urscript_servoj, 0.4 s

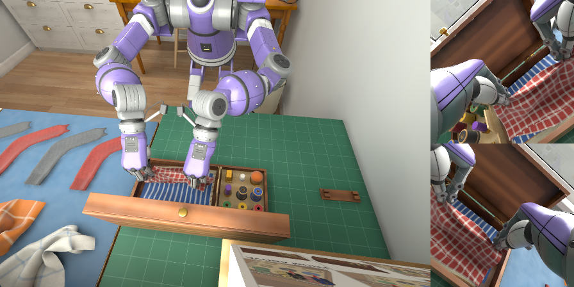R joints 111 20 -63 68 46 -70 34, 726 -71 850, 6 1 -100, 99 16 6, 0, tips 14 40 126, 25 48 125, 7 52 127, -10 43 56. L joints 114 21 -69 68 49 -69 38, 727 73 849, 6 0 -100, -99 13 -6, 0, tips 16 -41 126, 25 -51 126, 8 -54 127, -10 -43 56. Torso joints 274. Base. Camera 976 161 1379, -58 -7 -81, -12 99 0
servoj([1.9404, 0.3432, -1.1021, 1.1850, 0.8079, -1.2293, 0.5980]) # right
rq_move(255) # right
set_thumb([0.014, 0.040, 0.126]) # right
set_index([0.025, 0.048, 0.125]) # right
set_middle([0.007, 0.052, 0.127]) # right
set_ring([-0.010, 0.043, 0.056]) # right
servoj([1.9901, 0.3633, -1.2034, 1.1876, 0.8570, -1.1962, 0.6640]) # left
rq_move(255) # left
set_thumb([0.016, -0.041, 0.126]) # left
set_index([0.025, -0.051, 0.126]) # left
set_middle([0.008, -0.054, 0.127]) # left
set_ring([-0.010, -0.043, 0.056]) # left
set_torso([0.274])
set_base([0.000, 0.000, 0.0000])

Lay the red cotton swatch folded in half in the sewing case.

servoj([1.9416, 0.3475, -1.1002, 1.1976, 0.8103, -1.2393, 0.6014]) # right
set_thumb([0.017, 0.064, 0.118]) # right
set_index([0.021, 0.039, 0.122]) # right
set_middle([0.005, 0.041, 0.121]) # right
servoj([1.9910, 0.3684, -1.2014, 1.1997, 0.8593, -1.2052, 0.6671]) # left
set_thumb([0.017, -0.064, 0.117]) # left
set_index([0.021, -0.040, 0.122]) # left
set_middle([0.006, -0.043, 0.121]) # left
set_ring([-0.010, -0.042, 0.056]) # left
set_base([0.000, 0.000, 0.0003])
